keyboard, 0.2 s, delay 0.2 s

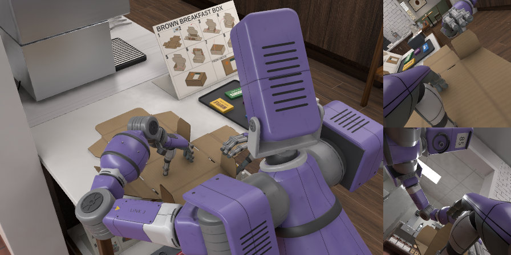R 115 868 963, -74 38 -55, -30 -92 -24, 89, tips 15 -5 125, 21 99 126, 4 98 126, -13 99 122. L -58 906 997, 0 100 1, -77 1 -64, 85, tips 15 2 125, 21 -98 126, 4 -97 124, -13 -98 122. Base. Camera 1783, -1 60 80, 100 2 0

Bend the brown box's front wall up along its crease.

R> a12 r7 s9 l1 L> z2 thumb 0 1 -1
